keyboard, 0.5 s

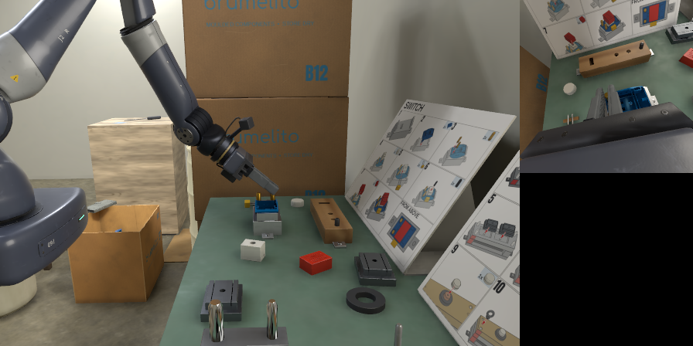R 25 248 838, 77 64 -2, 2 -6 -100, 9. Base. Camera 329, 0 25 97, 100 1 0

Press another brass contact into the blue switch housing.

> a1 f11 x9
